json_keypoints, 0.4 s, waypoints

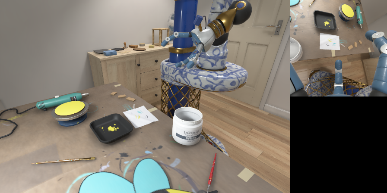R 149 -369 258, -42 -70 -57, -88 48 5, 131, tips 0 -111 126, 59 34 147, -36 21 147. Camera 572 -790 400, -74 49 -45, 57 82 -3
{"arm": {"points": [198.7, -284.2, 326.4, 214.7, -404.8, 253.6, 82.4, -332.7, 261.4], "thumb": [0.0, -111.5, 126.4], "index": [58.6, 33.8, 146.8], "middle": [-35.6, 20.6, 146.7]}}

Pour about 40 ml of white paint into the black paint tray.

{"arm": {"points": [253.5, -275.6, 268.2, 293.5, -390.5, 195.4, 149.2, -346.9, 203.9], "thumb": [0.0, -111.1, 125.8], "index": [58.5, 34.2, 146.7], "middle": [-36.0, 20.7, 147.0]}}
